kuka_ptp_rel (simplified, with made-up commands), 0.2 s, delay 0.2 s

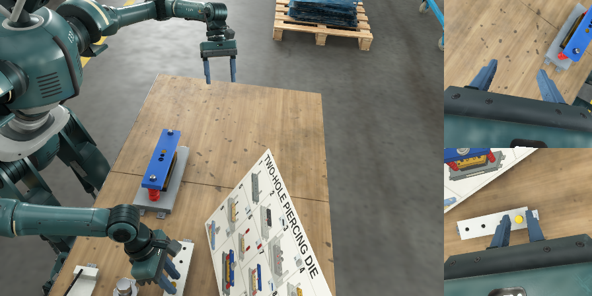R joints 75 52 -81 77 -106 58 14, 624 -331 66, 45 9 -89, 23 -97 2, 28. L joints 70 73 -56 104 -78 76 -25, 482 303 212, 32 -44 -84, -81 -58 0, 72. Torso joints 377. Base. Camera 876 -784 925, -24 71 -66, 93 37 6

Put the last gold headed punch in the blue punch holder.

R: PTP_REL {A1 -0.03, A2 0.09, A3 0.00, A4 0.06, A5 0.00, A6 -0.02, A7 -0.05}
R: GRIP(0.0)
